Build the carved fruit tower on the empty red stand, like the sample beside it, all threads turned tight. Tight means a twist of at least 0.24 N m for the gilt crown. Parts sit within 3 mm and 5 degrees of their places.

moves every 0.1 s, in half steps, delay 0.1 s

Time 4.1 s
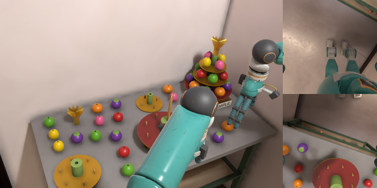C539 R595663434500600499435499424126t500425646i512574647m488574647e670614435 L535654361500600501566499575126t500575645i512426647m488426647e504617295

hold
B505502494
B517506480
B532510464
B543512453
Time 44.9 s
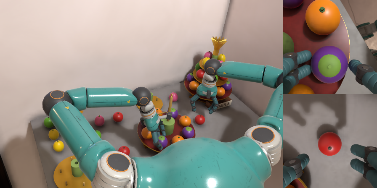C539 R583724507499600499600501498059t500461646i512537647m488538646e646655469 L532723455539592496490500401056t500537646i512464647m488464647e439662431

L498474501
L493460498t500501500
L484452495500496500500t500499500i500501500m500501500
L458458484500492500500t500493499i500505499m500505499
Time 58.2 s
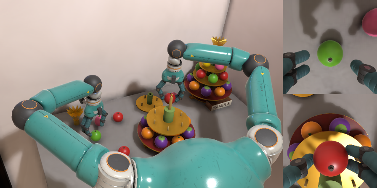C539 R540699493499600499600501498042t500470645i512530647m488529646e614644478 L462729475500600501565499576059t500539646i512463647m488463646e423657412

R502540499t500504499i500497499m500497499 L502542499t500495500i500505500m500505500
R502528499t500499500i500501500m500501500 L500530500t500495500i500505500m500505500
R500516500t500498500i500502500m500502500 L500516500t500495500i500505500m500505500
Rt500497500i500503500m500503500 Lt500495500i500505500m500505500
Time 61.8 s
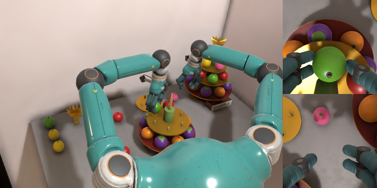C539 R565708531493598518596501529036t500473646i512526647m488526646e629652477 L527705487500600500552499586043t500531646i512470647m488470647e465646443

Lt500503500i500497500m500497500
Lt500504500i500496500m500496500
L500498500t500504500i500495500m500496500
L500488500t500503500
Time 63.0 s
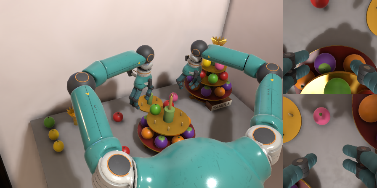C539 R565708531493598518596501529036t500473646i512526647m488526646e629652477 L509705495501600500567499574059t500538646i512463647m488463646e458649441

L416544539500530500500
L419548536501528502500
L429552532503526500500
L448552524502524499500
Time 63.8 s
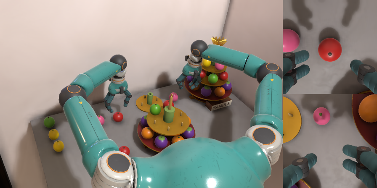C539 R565708531494598518596501529036t500473646i512526647m488526646e629652477 L485723507501600501588499548059t500538646i512463647m488463646e451661439

hold
L500504500
L500522500
L500544500e501514502
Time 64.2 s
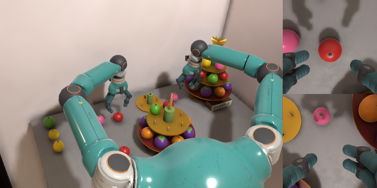C539 R565708531493598518596501529036t500473646i512526647m488526646e629652477 L485724507500600501588499548059t500538646i512463647m488463646e451661439

L500556500
L500552500t500496500i500504500m500504500
L502544499t500495500i500505500m500505500
L502530499t500495500i500505500m500505500
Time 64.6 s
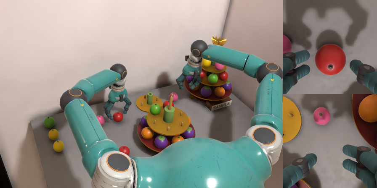C539 R565708531494598518596501529036t500473646i512526647m488526646e629652477 L485736507500600501588499548053t500535646i512465647m488465647e451667440

L500514500t500495500i500505500m500505500
Lt500495500i500505500m500505500
Lt500496499i500503499m500503499
L500498500t500487497i500510498m500509498
L500488500t500479493i500516496m500516496
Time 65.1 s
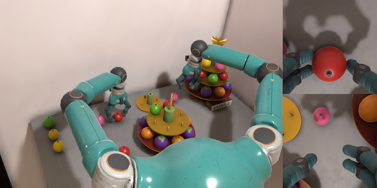C539 R565708531494598518596501529036t500473646i512526647m488526646e629652477 L485738507500600501588499548045t500531646i512469647m488470646e451668440

L502472499t500478493i500517496m500517496
L506458491500506500500i500517496
L510448477500512500500t500481494i500516496m500515496
L519444455499520498500t500483495i500514497m500513497
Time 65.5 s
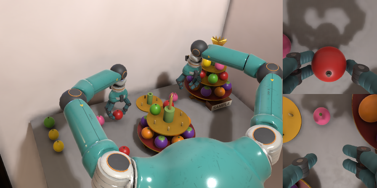C539 R565708531493598518596501529036t500473646i512526647m488526646e629652477 L485732506500600501588499547041t500529645i512471646m488471646e450665439

L528442438499524498500t500484496i500513497
L537440429500528500500t500485496m500512498
L544440426498530501500i500512497
L555440430498532501500t500486496m500511497
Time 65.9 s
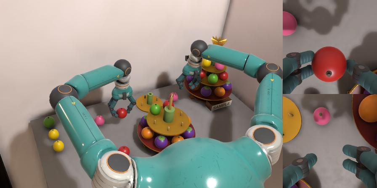C539 R565708531493598518596501529036t500473646i512526647m488526646e629652477 L491720493501600501595499530042t500529645i512471646m488471646e444657434

L564438439499532498500i500511498m500511498
L573438447499530498500t500487497m500510498e523460507
L579438455498530501500
L582442463498530501500
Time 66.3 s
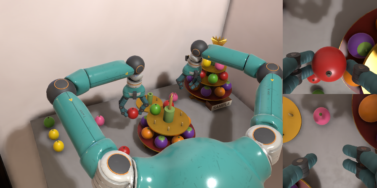C539 R565708531494598518596501529036t500473646i512526647m488526646e629652477 L505706479501600501600499507042t500529645i512471647m488471646e445649433

L580446469499530498500
L567452476499526498500t500488497i500510498
L552462483500518500500m500509498
L531480491500510500500
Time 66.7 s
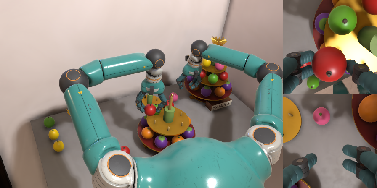C539 R565708531494598518596501529036t500473646i512526647m488526646e629652477 L521694472500600501599500485042t500530645i512471647m488471646e455643437

Li500509498
L500502500499500498500
hold
hold
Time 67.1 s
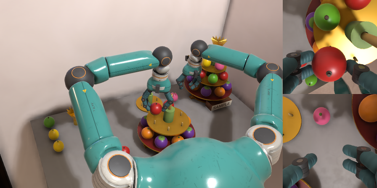C539 R565708531494598518596501529036t500473646i512526647m488526646e629652477 L525692471501600500598500481042t500530645i512471647m488471646e458641438

hold
L502522499
L500544497
L500552497
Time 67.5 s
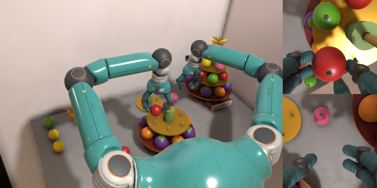C539 R565708531493598518596501529036t500473646i512526647m488526646e629652477 L526695470501600500598499481042t500530645i512471647m488471646e457642438

L502548499t500491498i500507499m500507499
L502540499t500497500i500502500m500502500
L500528500t500501500i500499500m500499500e497508502
L498514501t500502500i500498500m500498500
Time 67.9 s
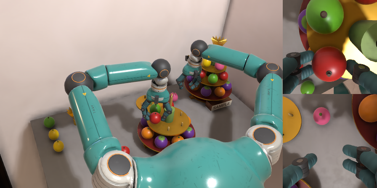C539 R565708531493598518596501529036t500473646i512526647m488526646e629652477 L526705470501600500598499481044t500531646i512470647m488470647e457648440

Lt500503500i500497500m500497500
R500498500501498502500 Lt500504500i500496500m500496500
L500498500t500504500i500496500m500496500
R500500500500500500500 L500488500t500503500
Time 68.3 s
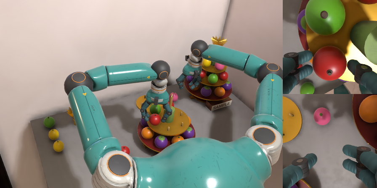C539 R565708531493598519596501529036t500473646i512526647m488526646e629652477 L526706470501600500598499481051t500534646i512466647m488467647e456648440

L500474500m500498500
L500460500
L496452501t500502500i500498500m500498500
L474456505501494502500m500498500
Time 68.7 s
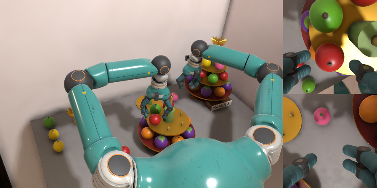C539 R565708531493598518596501529036t500473646i512526647m488526646e629652477 L525699470501600500598499481055t500536646i512465647m488465647e457646439

L446470508503490500500
L420488513504486499500
L407506516504482499500
L401516518504482499500e435508454
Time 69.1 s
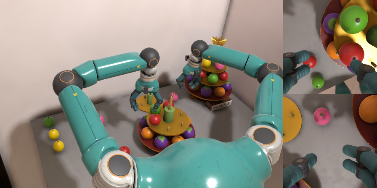C539 R565708531493598518596501529036t500473646i512526647m488526646e629652477 L512694473501600503599499489058t500538646i512463647m488463647e449643434

L401518518504482499500
L401520515504482502500
L402520517504482502500
L402520517506482501500
